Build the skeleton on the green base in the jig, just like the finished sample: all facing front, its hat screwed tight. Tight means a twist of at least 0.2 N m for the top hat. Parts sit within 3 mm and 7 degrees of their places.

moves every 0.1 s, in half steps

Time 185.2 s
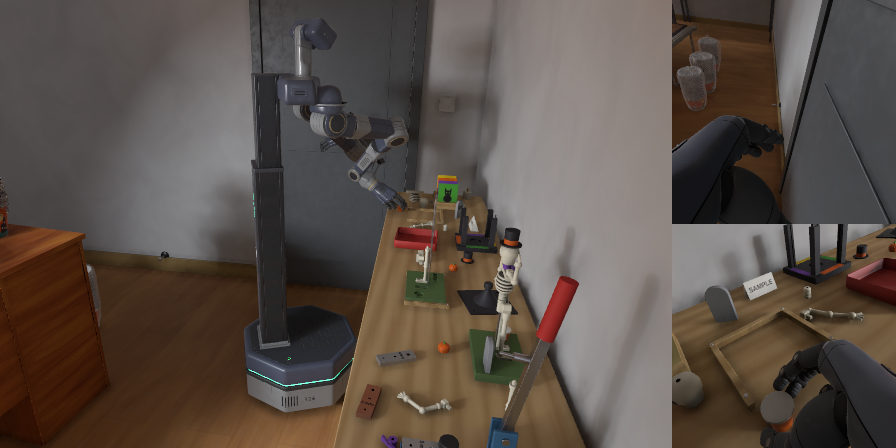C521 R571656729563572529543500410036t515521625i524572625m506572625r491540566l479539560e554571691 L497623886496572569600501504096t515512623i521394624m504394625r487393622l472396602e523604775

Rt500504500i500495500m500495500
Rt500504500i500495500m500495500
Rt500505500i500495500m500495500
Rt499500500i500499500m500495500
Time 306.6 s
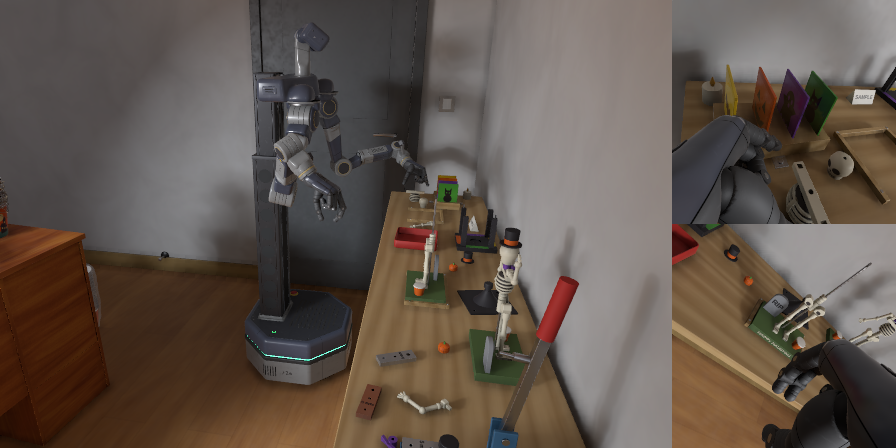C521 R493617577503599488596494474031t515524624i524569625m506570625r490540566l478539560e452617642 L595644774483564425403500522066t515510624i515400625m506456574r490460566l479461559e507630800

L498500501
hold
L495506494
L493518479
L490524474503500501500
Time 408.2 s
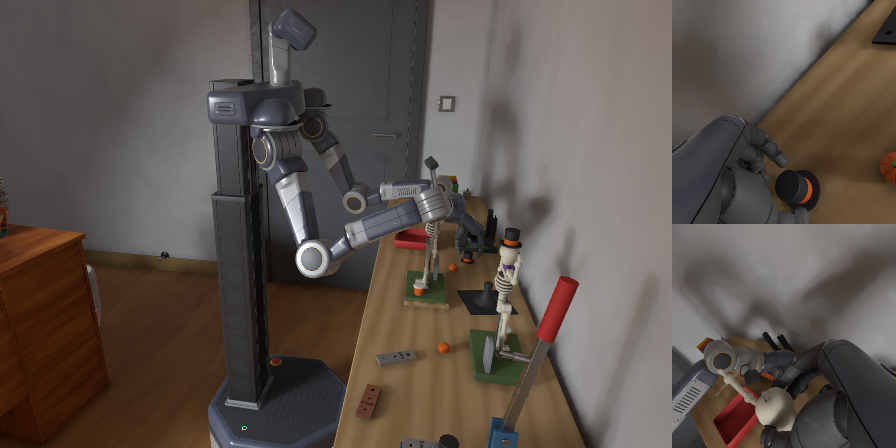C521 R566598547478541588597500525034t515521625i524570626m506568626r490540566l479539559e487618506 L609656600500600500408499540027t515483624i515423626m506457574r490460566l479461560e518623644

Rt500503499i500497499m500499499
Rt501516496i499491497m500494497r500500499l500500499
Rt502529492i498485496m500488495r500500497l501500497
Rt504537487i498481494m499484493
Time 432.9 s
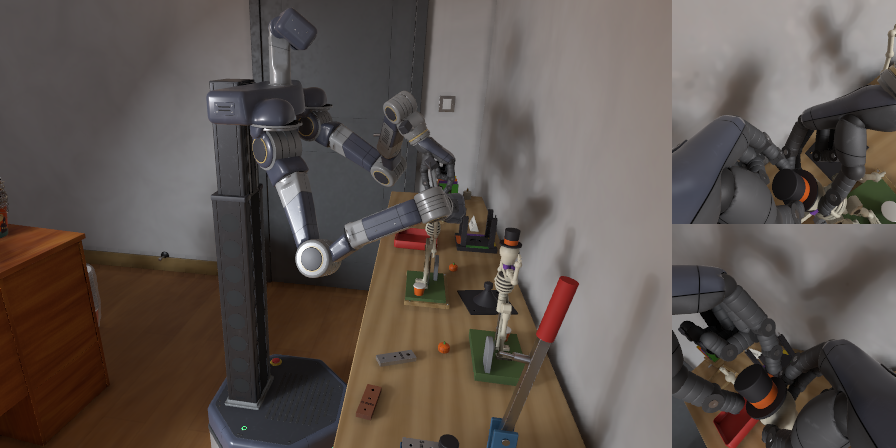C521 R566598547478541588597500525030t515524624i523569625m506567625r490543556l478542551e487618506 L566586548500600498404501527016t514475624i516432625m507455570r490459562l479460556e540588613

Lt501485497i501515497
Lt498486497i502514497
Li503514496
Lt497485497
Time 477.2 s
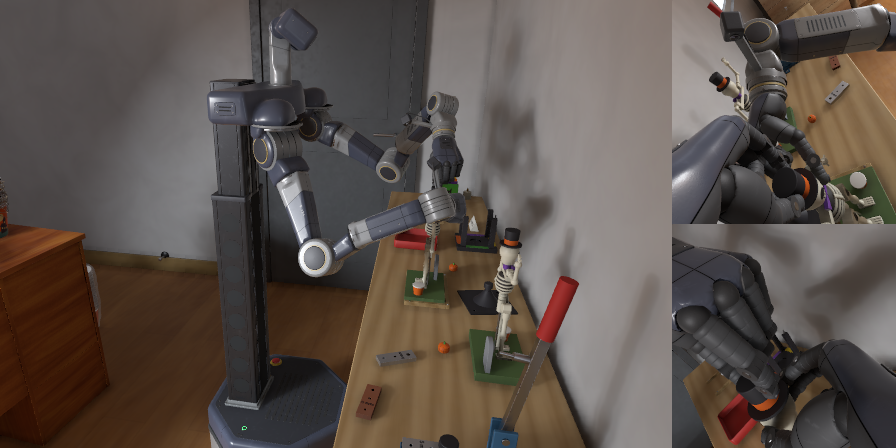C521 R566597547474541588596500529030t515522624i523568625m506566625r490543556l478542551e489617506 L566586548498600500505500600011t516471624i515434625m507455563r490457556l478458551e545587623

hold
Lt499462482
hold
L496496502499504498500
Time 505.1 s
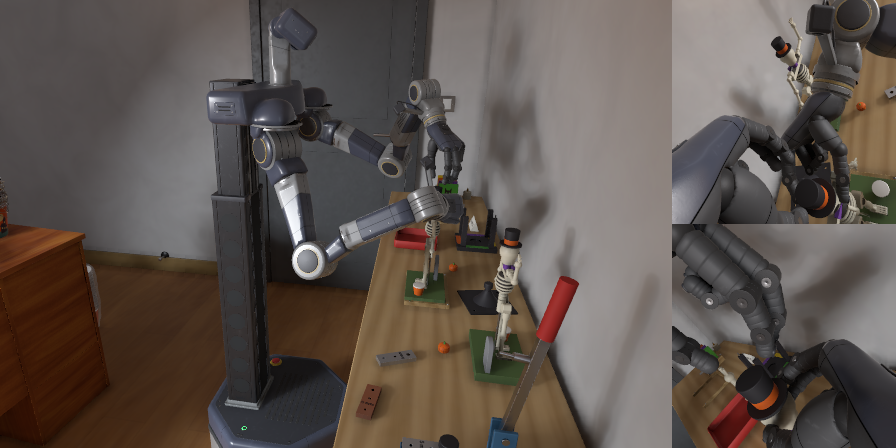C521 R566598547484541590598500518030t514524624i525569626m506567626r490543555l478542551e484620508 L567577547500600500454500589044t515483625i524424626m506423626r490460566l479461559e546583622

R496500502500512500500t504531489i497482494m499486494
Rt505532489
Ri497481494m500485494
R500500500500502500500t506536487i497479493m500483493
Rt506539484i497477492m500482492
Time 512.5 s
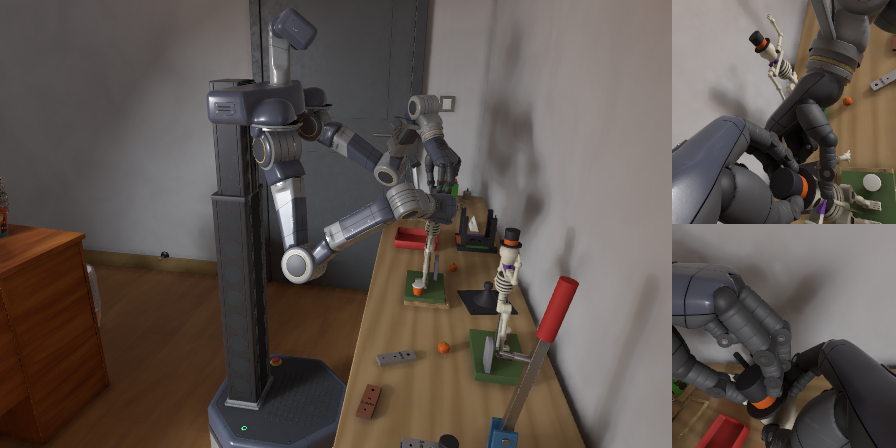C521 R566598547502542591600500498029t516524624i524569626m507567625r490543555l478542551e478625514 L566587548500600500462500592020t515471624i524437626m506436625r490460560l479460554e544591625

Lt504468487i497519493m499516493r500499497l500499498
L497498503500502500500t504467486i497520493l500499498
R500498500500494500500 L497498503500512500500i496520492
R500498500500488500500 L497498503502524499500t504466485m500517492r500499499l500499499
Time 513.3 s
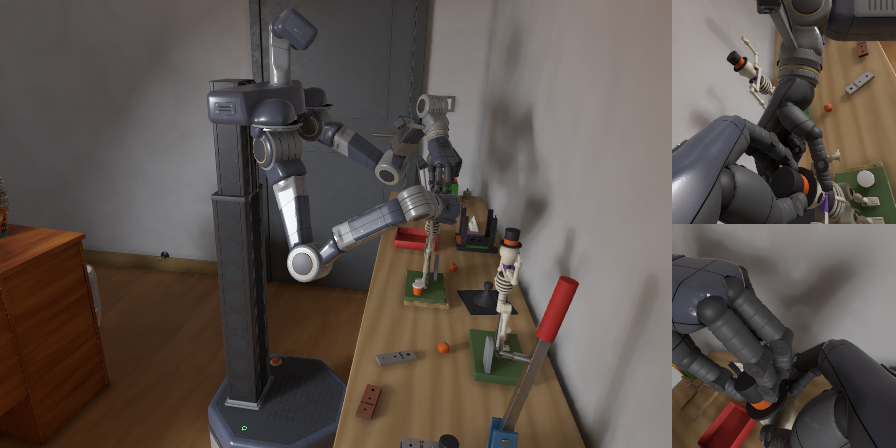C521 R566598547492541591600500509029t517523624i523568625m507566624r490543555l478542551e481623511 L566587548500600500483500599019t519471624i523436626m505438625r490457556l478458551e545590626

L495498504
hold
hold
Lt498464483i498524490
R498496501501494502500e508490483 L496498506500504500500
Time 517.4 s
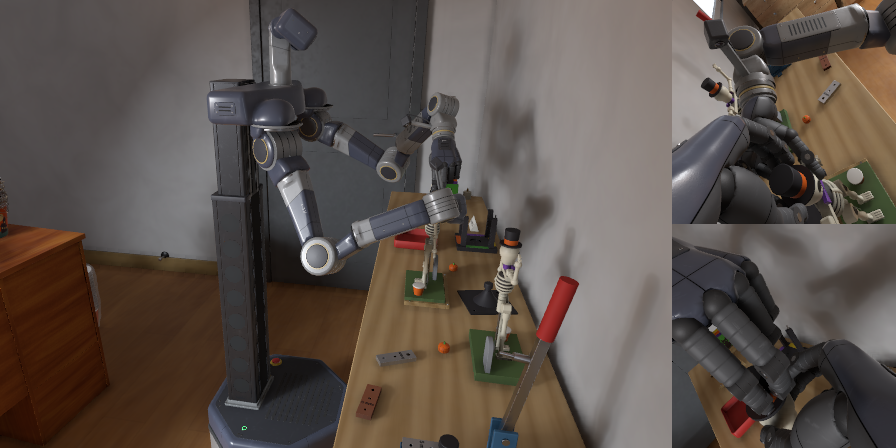C521 R566598547470541586594501533029t516523624i525567625m507565625r490543555l478542551e490616505 L566587549500600500508500600037t515479625i524427625m507427625r490459564l479461559e545587625

hold
L498498501500488500500r500501501
L498500501499472498500
R496498502499502498500 L496500502499466498500
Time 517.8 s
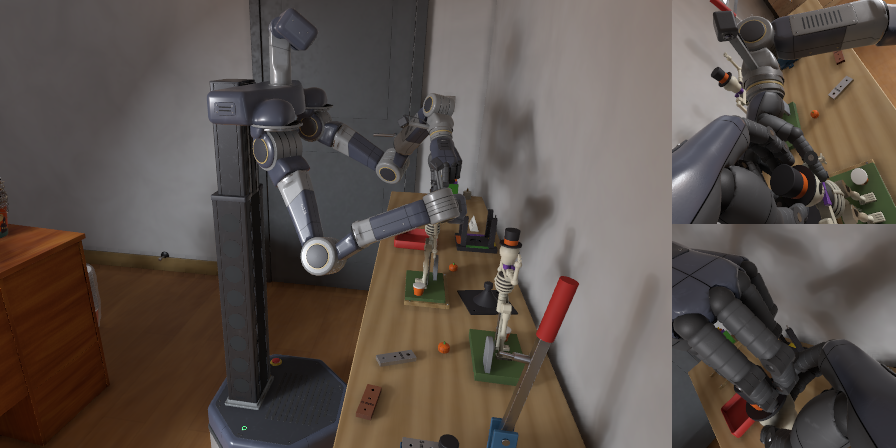C521 R566598547470541586595501533029t516523624i525567625m507565625r490543555l478542551e490616505 L566588548500600500495500600037t515479625i524427625m507427625r490460566l479461559e545588625

L496498502500464500500
R498498501500502500500 L496498502500462500500
R498498501 L498500501500464500500
L498500501500464500500e499502503
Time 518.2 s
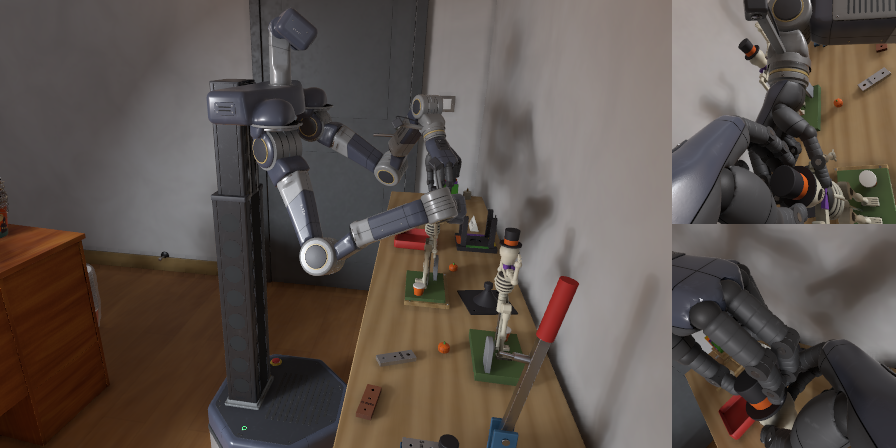C521 R566598547471542586595501531029t516523624i526568625m507566625r490543555l478542551e489617505 L566588548500600500467500594037t515479625i524427625m507427625r490460566l479461559e544591625

R498498501500502500500 L498498501500464500500
L498498501500464500500
R498498501500502500500 L496498502500464500500
R499498503502502499500 L496498502499464498500
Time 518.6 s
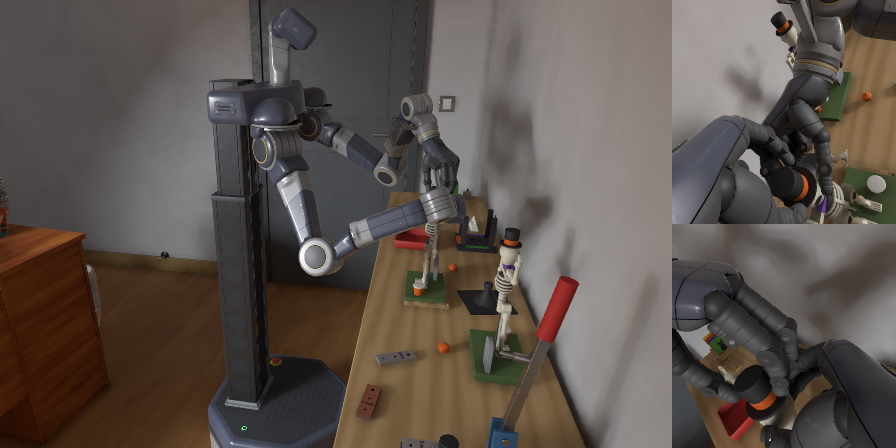C521 R566598547473541587595501530029t516523624i526568625m507566625r490543555l478542551e489617505 L566587548500600500442500582037t515479625i524427625m507427625r490460566l479461559e544591624

R499500503502502499500 L498498501500464500500
R499500503500502500500 L498498501500464500500
L499498503500462500500
R499500503499504498500 L497500503500462500500
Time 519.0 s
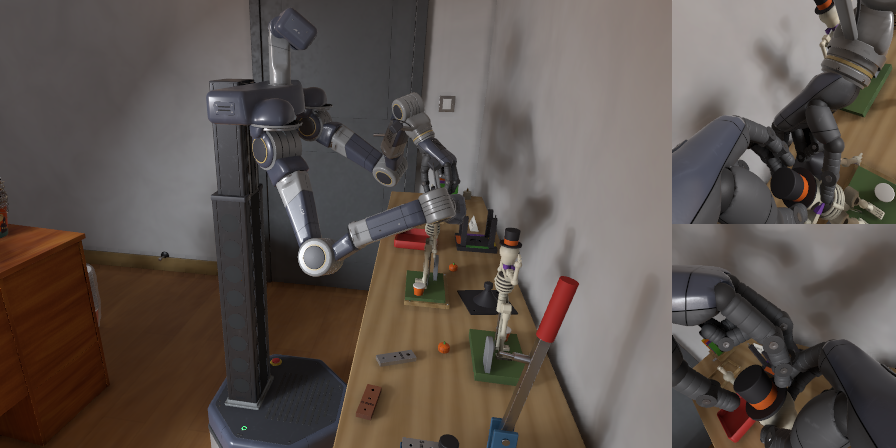C521 R566598547474541587596501529029t516523624i526568625m507566625r490543555l478542551e489617506 L565587548500600500421500562037t515479625i524427625m507427625r490460566l479461559e543590621

L497500503502464499500
R497500503500502500500 L499498503502464499500
R499500503500502500500 L498498501500464500500
L498500501500476500500
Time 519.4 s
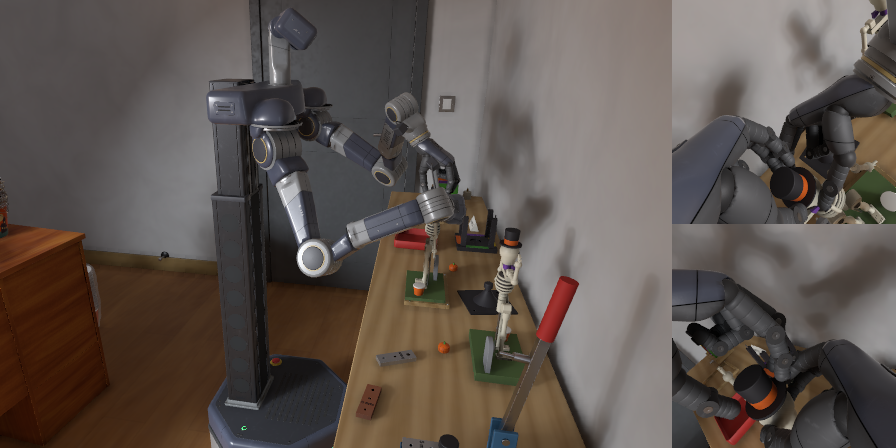C521 R566598547475542588596500527029t517523624i526568625m507566625r490543555l478542551e488618506 L565587548500600500408500539037t515479625i524427625m507427625r490460566l479461559e542588616

hold
Ri495477492 L499498503500498500500
hold
Lt500497500i500502500m500501500
Lt500489500i500510500m500510500
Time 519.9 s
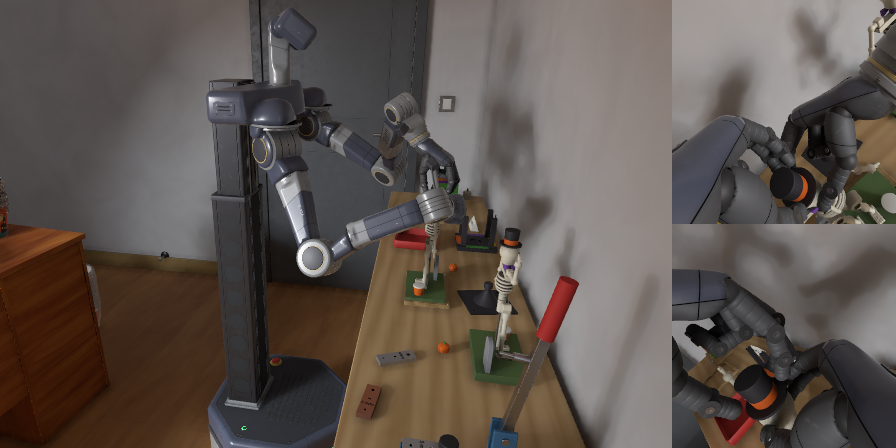C521 R566598547476542588596500527029t516523624i524568625m507566625r490543555l478542551e488618506 L565587548500600500407500536034t515477625i524428625m507428625r490460566l479461559e541588615

R499502503 L500498504499502498500t500489500i500512500m500511500
Lt500494500i500506500m500507500
L499500503t500496498m500501499
Lt501481494i498508497m499507497r500500498l500500499
R499504503 Lt503469488i498515495m499513494r500500497l501500497
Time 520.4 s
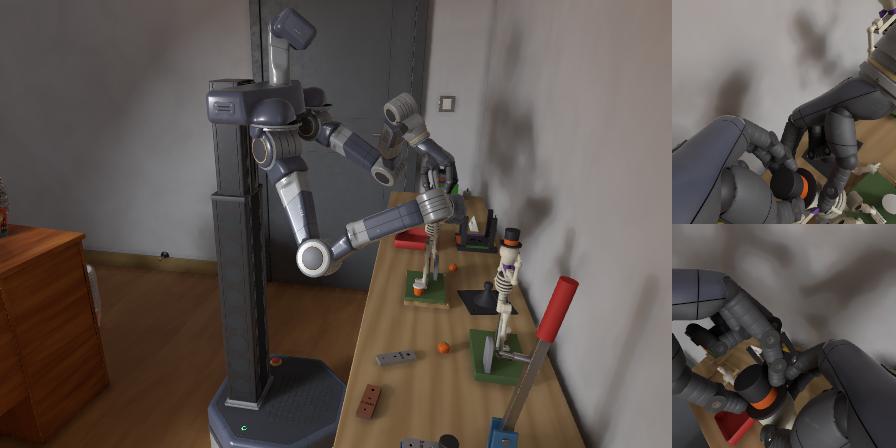C521 R566598547476541588596500527029t517523624i524568625m507566625r490543555l478542551e488618506 L565587548501600500407500537022t515472625i524435626m507434625r490460565l479461559e541588616

Lt504464485i497518494m499516493r500500497
Li497518494r500500497l501499497
Lt504466485r500500497
Lt504468486i498516494m499515494l500500498
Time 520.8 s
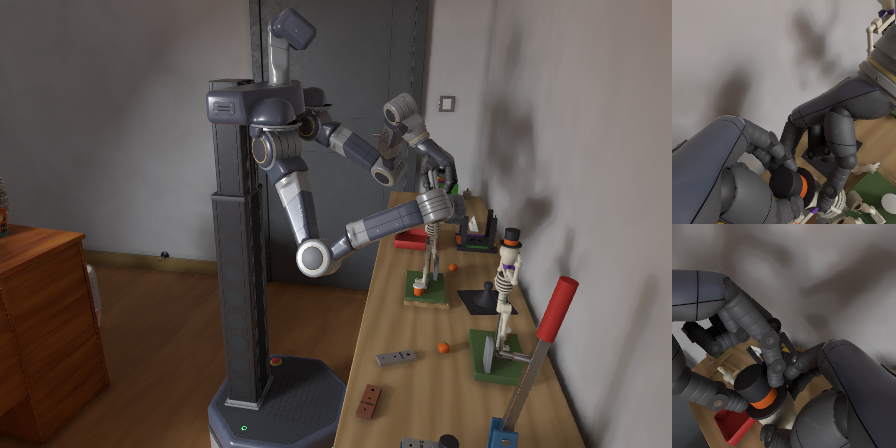C521 R566598547476541588596500527029t517523624i524568625m507566625r490543555l478542551e488618506 L565587548501600500407501537020t515470624i523435626m506435625r490460561l479460555e541588616

Lt503470487m499514494r500499497l500500498
Lt503472489i498515495m500513495l500500498
Li498514495r500499497l500499498
Lt503473489m500512495l500499498
Rt502540484i496477492m499486495 Lt503473490r500499498
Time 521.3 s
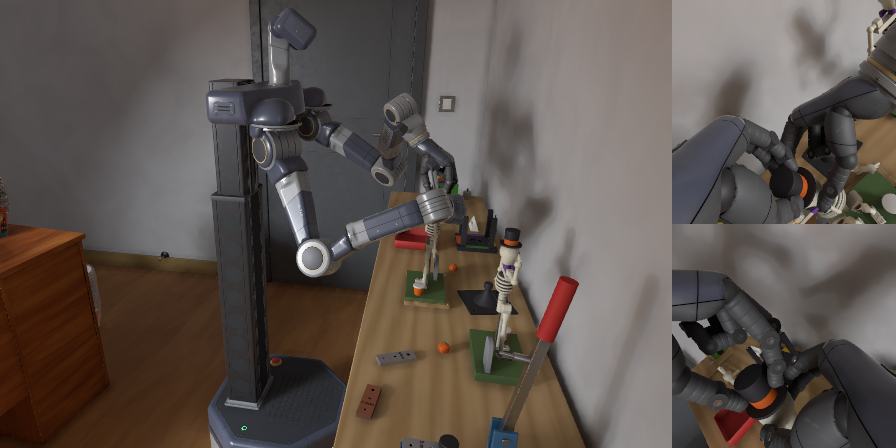C521 R566598547476541588596500527029t517523624i524568625m507566625r490543555l478542551e488618506 L565587548501600500407501537020t515470624i525436625m506435625r490459557l478459552e541588616

Lt502474490l500499499
Lr500499499
L499498503498512501500
L500498504499526503500
L500498504501534502500e509502524
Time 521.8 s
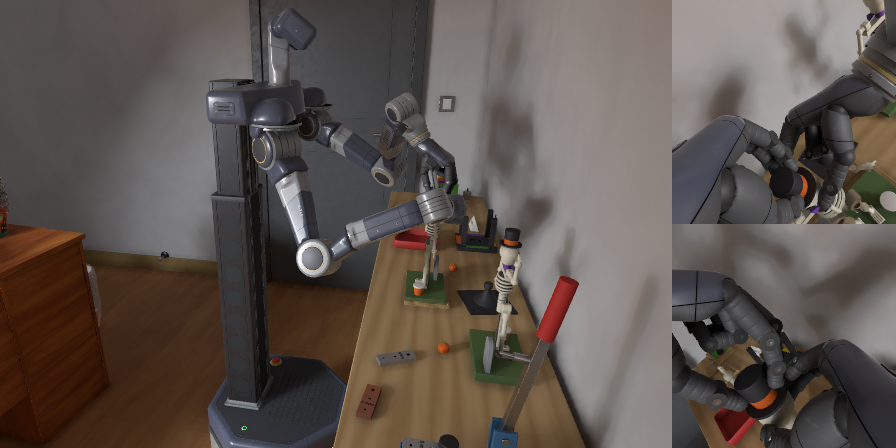C521 R566598547476541588596500527029t517523624i523568625m507566625r490543555l478542551e488618506 L565587548500600500411500546020t516470624i525435625m506435625r490458556l478459551e542589617

L499498503500536500500
L499498503498538501500t500472489i497515495r499499500
L499498503498538501500
L498498501500526500500t497472488
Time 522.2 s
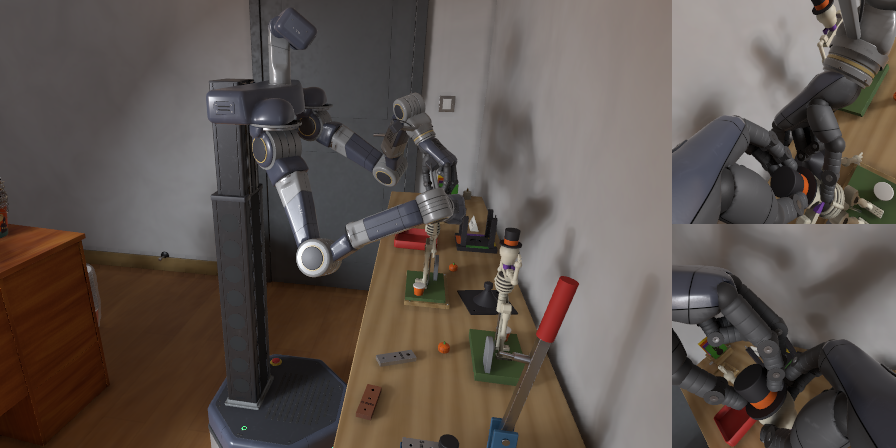C521 R566598547476541588596500526029t517523624i523568625m507566625r490543555l478542551e488618506 L566587548499600500427500568019t520470624i524435625m505437624r490457556l478459551e543590622

L496498502500512500500
Lt494471488i498517494
hold
Rt501540483i498478492
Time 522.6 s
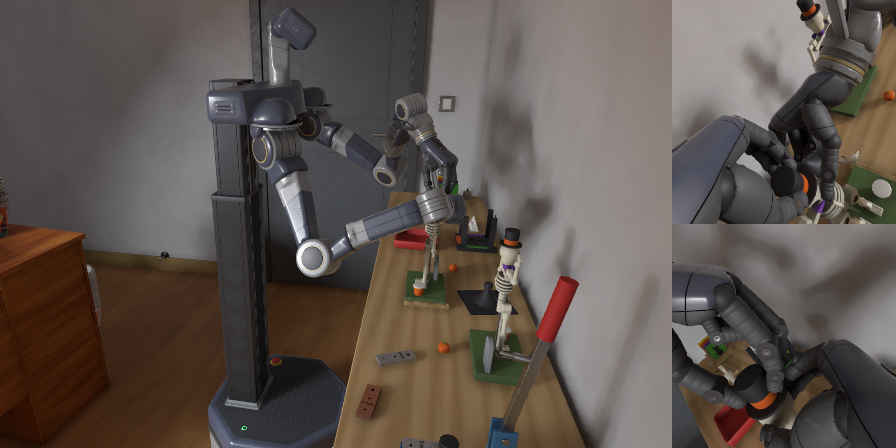C521 R566598547476541588596500526029t517523624i523568625m507566625r490543555l478542551e487618506 L566587548499600500430500572019t521470624i523434626m505437624r489457556l478459551e543590623

L498498501500510500500t493471488m501511495
L497496499499524498500t492472488
L496496500499532498500
L496496500500532500500
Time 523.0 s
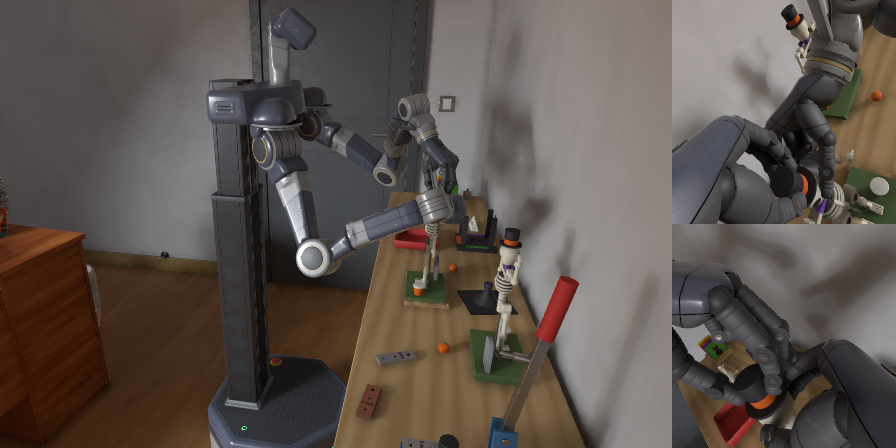C521 R566598547476541588597500526029t517523624i524568625m507566625r490543555l478542551e487618506 L566587548500600500441500581019t518470624i524435625m506436625r489457556l478459551e543591624

L498496501500522500500
Lt496471488
Lt496470488
hold
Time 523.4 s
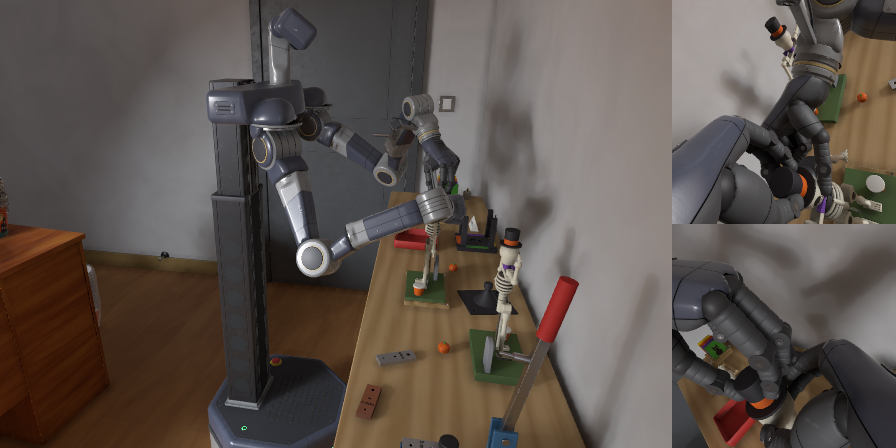C521 R566598547476541588597500526029t517523624i524568625m507566625r490543555l478542551e487618506 L565587548500600500449500586020t515470624i524436625m506435625r489457556l478459551e544591625

L498496501500502500500
L499496503500512500500i498515495
L499496503498524501500
Rt500540483 L499496503498530501500
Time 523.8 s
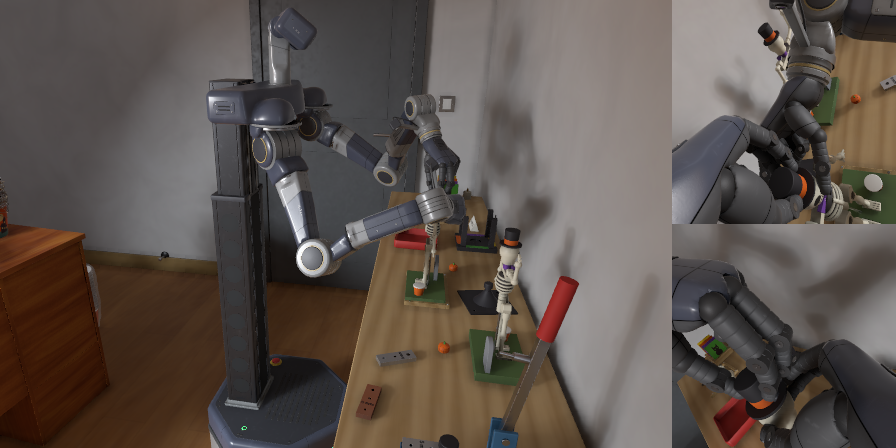C521 R566598547476541588597500526029t517523624i524568625m507566625r490543555l478542551e487618506 L565587548500600500457500590020t514470624i524436625m506435625r489457556l478459551e544591625

L499496503500532500500t498471489
L499496503500522500500
hold
L499496503500502500500
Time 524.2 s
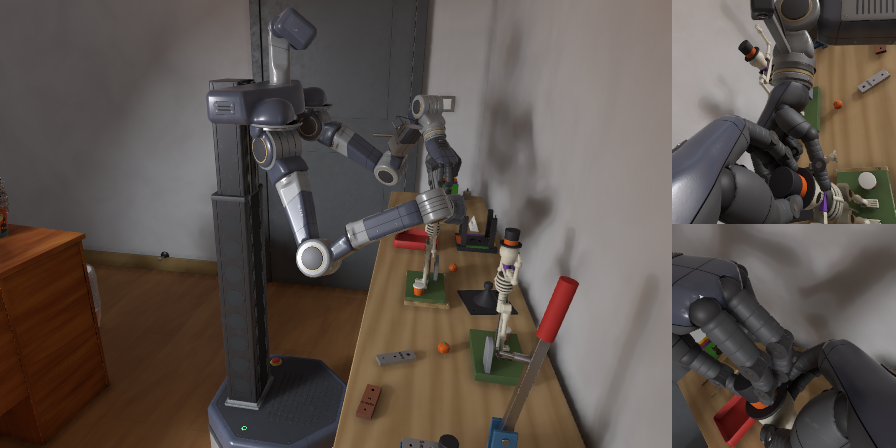C521 R566598547476541588597500526029t517523624i524568625m507566625r490543555l478542551e487618506 L566587548500600500471500596020t514470624i524436625m507435625r489457556l478459551e544590626

Lt498473489i497514495
Lm500512495
hold
Lt498472489
Lm499513495
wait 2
L499496503500518500500
Rt499540483 L500496504502532499500
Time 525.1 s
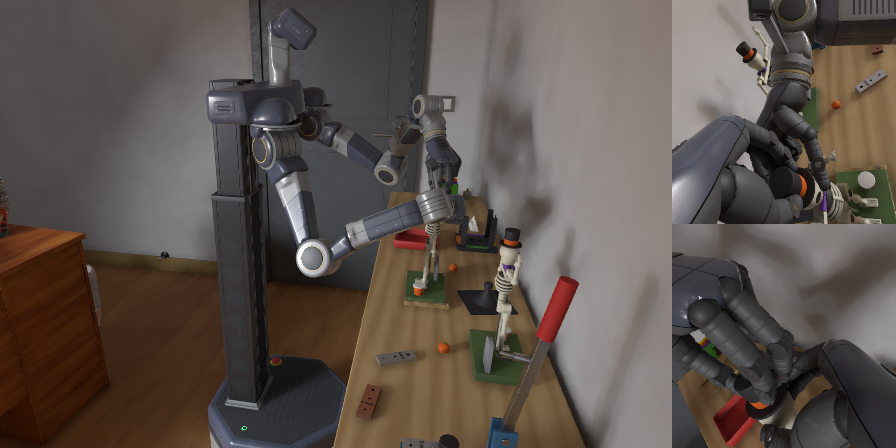C521 R566598547476541588597500526029t517523624i524568625m507566625r490543555l478542551e487618506 L565587548500600500476500597020t514470624i524436625m506435625r489457556l478459551e544590626

L502496504500538500500
L499496503500538500500
L497496503500538500500
L497496503500536500500t493472488i498517494
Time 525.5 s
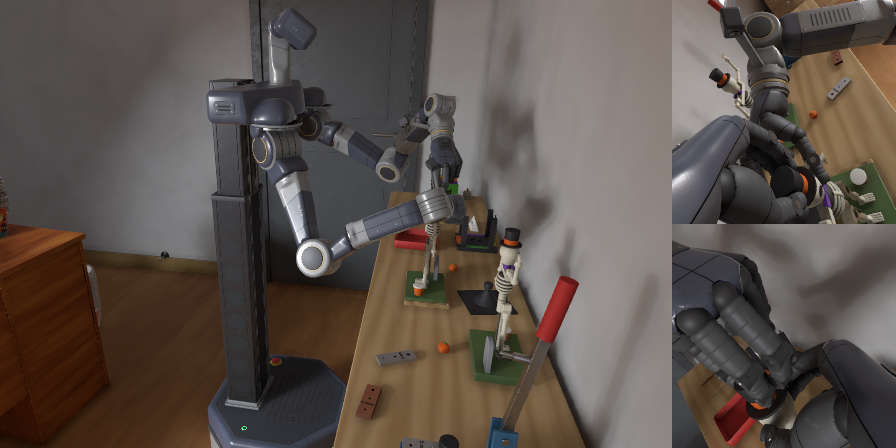C521 R566598547476541588596500526029t516523624i524568625m507566625r490543555l478542551e487618506 L566587548500600501503499600019t519470624i523434625m505436625r489457556l478459551e545587625

L497496503500524500500
hold
hold
L493496503498514501500t490472488i498519494
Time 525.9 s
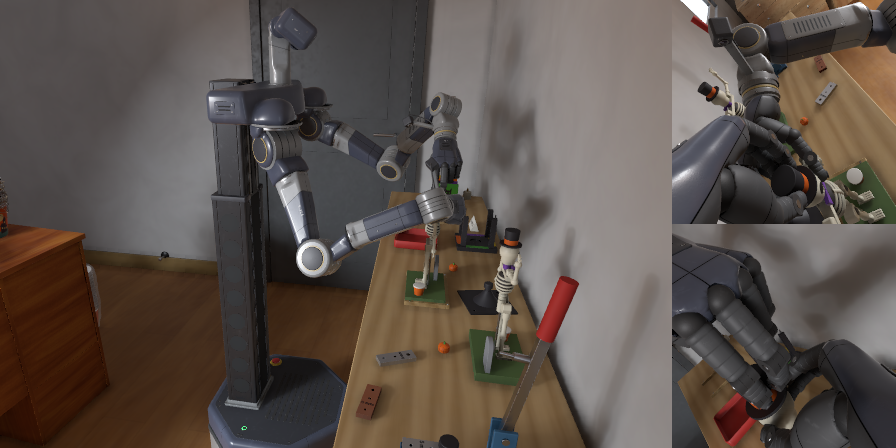C521 R566598547476541588596500526029t516523624i524568625m507566625r490543555l478542551e487618506 L566587548500600501513499599019t519469624i523434625m505437625r489457556l478459551e546586624

L492496502498524501500
L492496502500526500500t489472488
L492496502500524500500
L495496503500516500500
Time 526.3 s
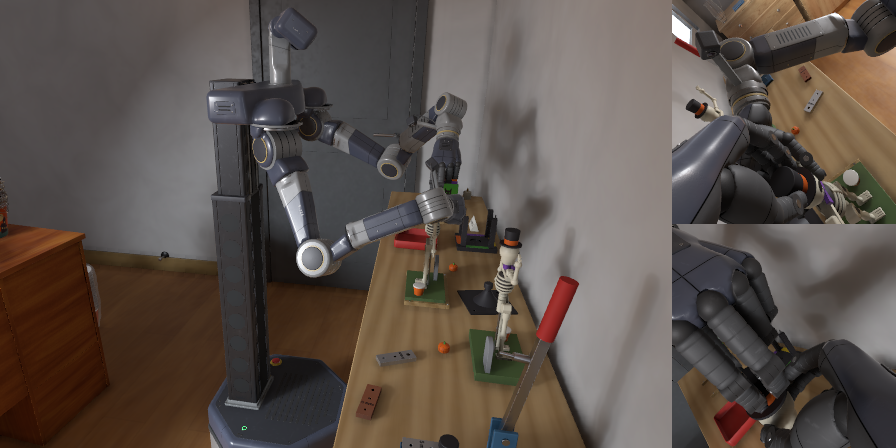C521 R566598547476541588596500526029t516523624i524568625m507566625r490543555l478542551e487618506 L566587548500600500528500596019t520469624i523435625m505436625r489457556l478459551e546584623

Lt487473488i498517494
hold
hold
L495496503501514502500
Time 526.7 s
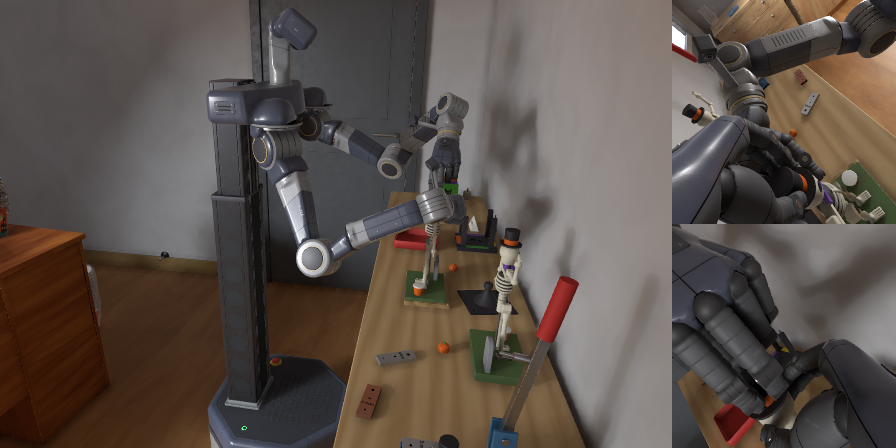C521 R566598547476541588596500526029t516523624i524568625m507566625r490543555l478542551e487618506 L566587548500600500531500595018t520469624i524435625m505436625r489457556l478459551e546584623

L496496502501522502500t487474489i498515495
Rt498540483i497479492m499487495 L496496502500518500500
L495496503500508500500
hold
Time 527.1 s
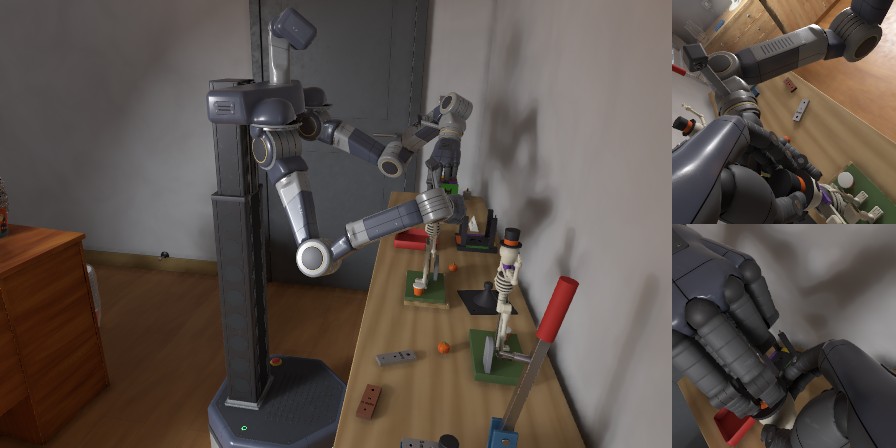C521 R566598547476541588597500526029t516523624i523568625m507566625r490543555l478542551e487618506 L565587548500600500539500592018t518469624i523437625m505435625r489457556l478459551e546582622

hold
R496504502500506500500 L502496499500518500500
R496504502500514500500 L504498498500532500500i499511496
L502498499499524498500
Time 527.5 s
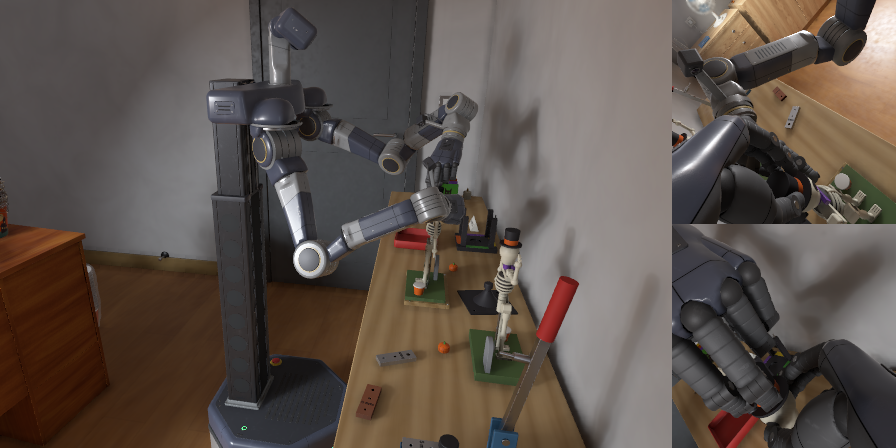C521 R567598547482541589598500520028t513525624i524569625m507567625r490543555l478542551e486619507 L565587548499600500551500586016t517469624i524441624m505434625r489457556l478459551e546580620

R495504503500502500500t501537485i498477492m499484495 L502498499i499507498m501514494
Lt489475489
R495504504 Li498506498
L498500501500500500500t489476490m500514494
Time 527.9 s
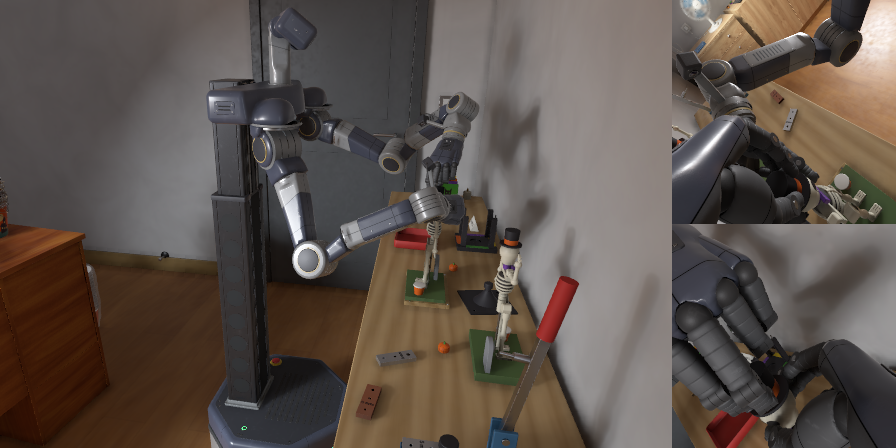C521 R567598547483541589598500519028t513526623i526569625m507567625r490543555l478542551e485620508 L565587548500600500553500585016t516468624i523441624m507434625r489457556l478459551e547579620

Li499505498
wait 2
Rt503536485m499484494 Lt493480492i499503499m499512495
Lt496492497i500501499m500505498
Lt500501500i500499500m500499500
Lt500502500i500498500m500498500
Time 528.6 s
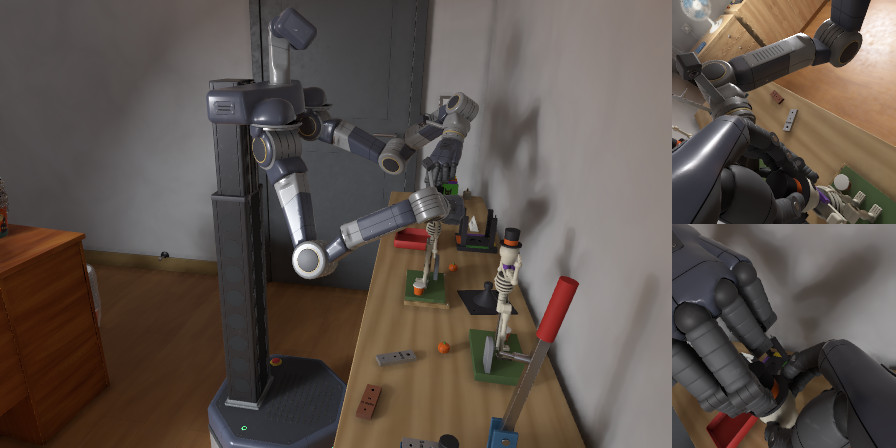C521 R567598547483541589598501519028t513526623i526569625m507567625r490543555l478542551e485620508 L565587548499600500553501585019t517470624i523441623m508432625r489457556l478459551e546579620

Lt499503500i500497500m500497500
Rt504536485i495477492 Lt498503500i500496500m500496500
Lt497508500i500490501m500494500r500502503l500501501
Lt498508500i500488502m499497500r501503504l501502505
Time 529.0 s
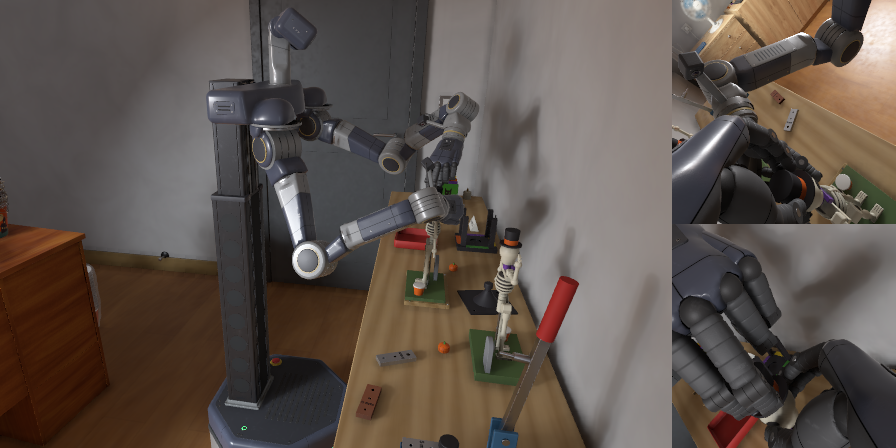C521 R566599547482541589598500520028t513525624i524569625m507567625r490543555l478542551e485620508 L565587548500600499553501585032t515477624i524432624m508427625r490458558l478459552e547579620

Rt505537485 Li500491501r500502507l500501504
Lt500502500i500497500l500501502
Lt500499500r500500504l500500502
hold
Lr500500502l501500502
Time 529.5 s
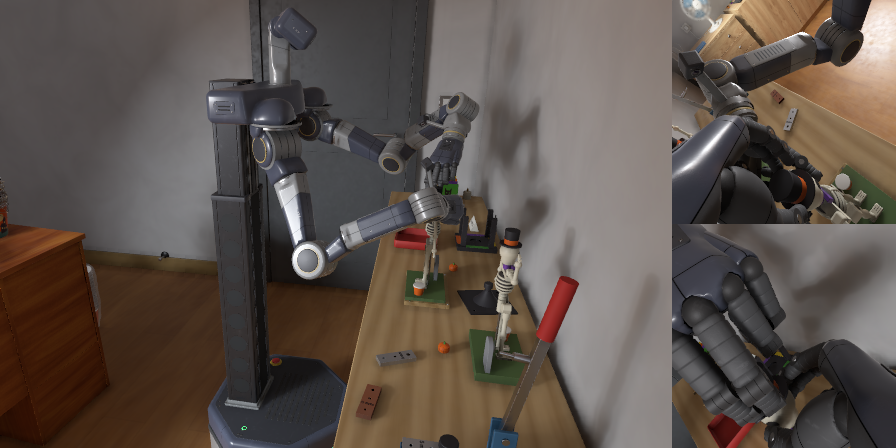C521 R566599547482541589598500520028t513525624i524569625m507567625r490543555l478542551e485620508 L566587548500600500552500585038t515480624i524427625m507426625r490460565l478460557e546579620

Rt506537485 Ll501500502
Lm499500500r500500501
Ll500500502
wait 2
Rt507537485m498483493 L498500501
L498500501500502500500
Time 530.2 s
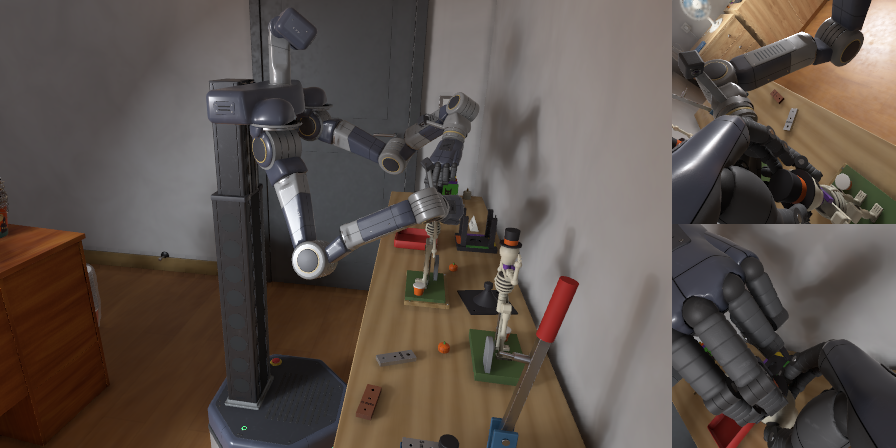C521 R566599547482541589598500520028t514525624i524569625m506566625r490543555l478542551e485620508 L566587548500600500553500585038t515480624i524427625m506426625r490460566l478461560e546579620

hold
hold
L499500503502460499500
L501500502502422499500
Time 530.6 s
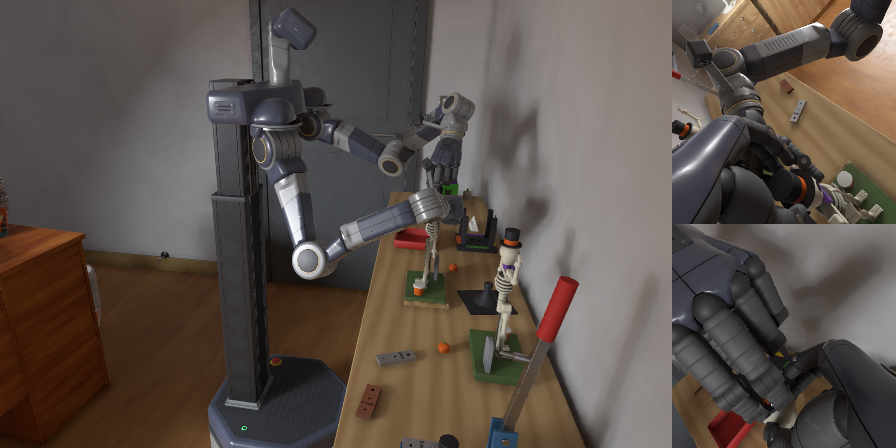C521 R566599547482541589598500520028t514525624i524569625m506566625r490543555l478542551e485620508 L566588548500600501535499594038t515480624i524427625m506426625r490460566l478461560e546581621

L500498504500410500500
R498502501 L499498503498410501500
L498500501498408501500
L498500501500408500500
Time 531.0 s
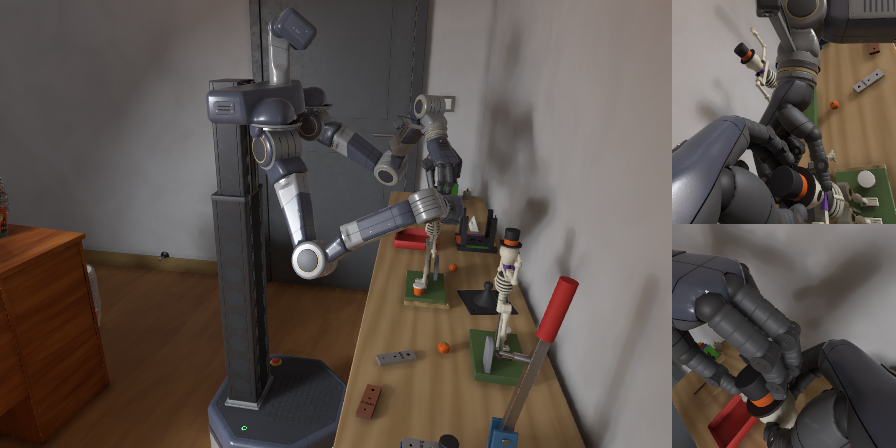C521 R566599547482541589598500520028t514525624i524569625m506566625r490543555l478542551e485620508 L566588548500600500466500594038t515480624i524427625m506426625r490460566l478461560e544590625

L498498501500410500500
R498504501 L498498501501410502500
L498500501501408502500
L498500501502414499500
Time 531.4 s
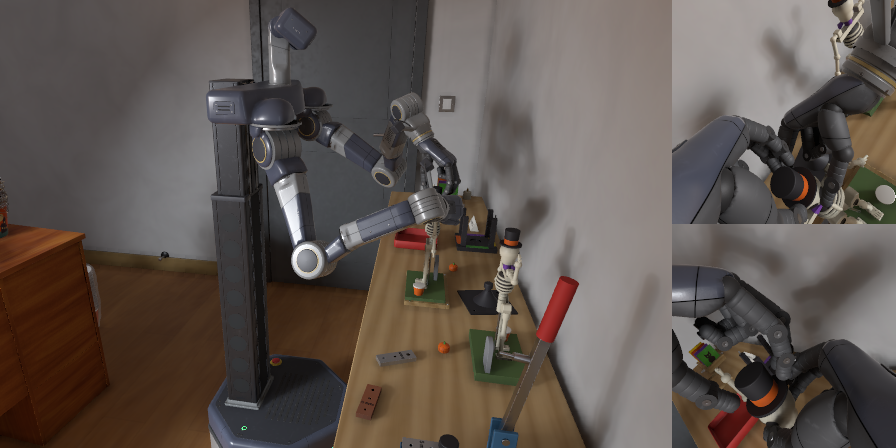C521 R566599547482541589598499520028t514525624i524569625m506566625r490543555l478542551e485620508 L566587548499600500414499551038t515480624i524427625m506426625r490460566l478461560e542590619

L500498500502448499500
Rt508537484i496476491m500484493 L500498500500482500500
hold
hold
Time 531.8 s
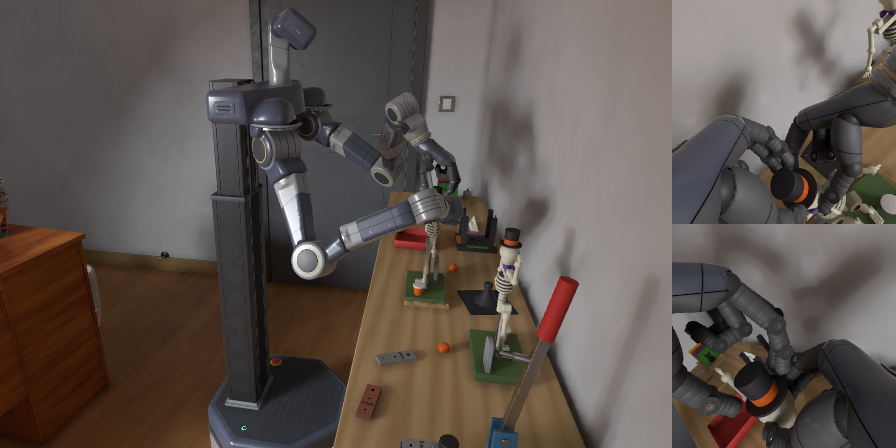C521 R566599547482541589598499520028t515525624i523568625m507566625r490543555l478542551e485620508 L566587548499600500407499537038t515480624i524427625m506426625r490460566l478461560e541589615

hold
Lm500501500
L497502503t500491500i500508501m500509500
L497504503501500497500t500488500i500511501m500512500e503500507
L497504503t500489500i500511500m500510500
